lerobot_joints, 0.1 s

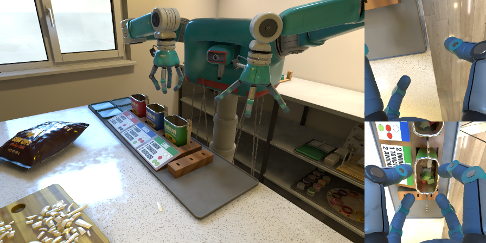R joints 90 20 -62 81 89 -100 -44, 438 13 217, 0 1 -100, -54 84 1, 45, tips 0 -29 123, 29 0 123, 0 29 123, -29 0 123. L joints 102 81 -97 120 -73 74 -102, 391 300 208, 2 -4 -100, -92 -39 0, 64, tips 0 39 123, 95 0 110, 0 -38 123, -96 0 109. Torso joints 545. Base. Camera 976 567 449, -68 -60 -42, -67 74 2
{"right_j1.pos": 89.8, "right_j2.pos": 19.6, "right_j3.pos": -62.0, "right_j4.pos": 81.4, "right_j5.pos": 88.7, "right_j6.pos": -100.4, "right_j7.pos": -43.9, "right_grip.pos": 36, "right_thumb_x.pos": 0.0, "right_thumb_y.pos": -29.5, "right_thumb_z.pos": 122.7, "right_index_x.pos": 29.4, "right_index_y.pos": 0.0, "right_index_z.pos": 122.9, "right_middle_x.pos": 0.0, "right_middle_y.pos": 29.1, "right_middle_z.pos": 122.6, "right_ring_x.pos": -29.4, "right_ring_y.pos": 0.0, "right_ring_z.pos": 123.2, "left_j1.pos": 102.1, "left_j2.pos": 81.1, "left_j3.pos": -97.2, "left_j4.pos": 120.1, "left_j5.pos": -73.5, "left_j6.pos": 73.8, "left_j7.pos": -102.4, "left_grip.pos": 51, "left_thumb_x.pos": 0.0, "left_thumb_y.pos": 38.9, "left_thumb_z.pos": 123.0, "left_index_x.pos": 95.1, "left_index_y.pos": 0.0, "left_index_z.pos": 109.6, "left_middle_x.pos": 0.0, "left_middle_y.pos": -38.5, "left_middle_z.pos": 123.2, "left_ring_x.pos": -95.9, "left_ring_y.pos": 0.0, "left_ring_z.pos": 108.7, "t1.pos": 544.9, "forward.pos": 0.0, "left.pos": 0.0, "turn_left.pos": 0.0}

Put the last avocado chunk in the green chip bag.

{"right_j1.pos": 88.1, "right_j2.pos": 24.5, "right_j3.pos": -60.8, "right_j4.pos": 87.0, "right_j5.pos": 89.7, "right_j6.pos": -101.7, "right_j7.pos": -43.3, "right_grip.pos": 42, "right_thumb_x.pos": 0.0, "right_thumb_y.pos": -33.5, "right_thumb_z.pos": 122.7, "right_index_x.pos": 34.4, "right_index_y.pos": 0.0, "right_index_z.pos": 122.9, "right_middle_x.pos": 0.0, "right_middle_y.pos": 34.1, "right_middle_z.pos": 122.6, "right_ring_x.pos": -34.4, "right_ring_y.pos": 0.0, "right_ring_z.pos": 123.3, "left_j1.pos": 102.1, "left_j2.pos": 81.1, "left_j3.pos": -97.2, "left_j4.pos": 120.1, "left_j5.pos": -73.5, "left_j6.pos": 73.8, "left_j7.pos": -102.4, "left_grip.pos": 57, "left_thumb_x.pos": 0.0, "left_thumb_y.pos": 42.7, "left_thumb_z.pos": 123.0, "left_index_x.pos": 96.7, "left_index_y.pos": 0.0, "left_index_z.pos": 108.0, "left_middle_x.pos": 0.0, "left_middle_y.pos": -42.1, "left_middle_z.pos": 123.2, "left_ring_x.pos": -96.1, "left_ring_y.pos": 0.0, "left_ring_z.pos": 109.3, "t1.pos": 545.0, "forward.pos": 0.0, "left.pos": 0.0, "turn_left.pos": 0.0}
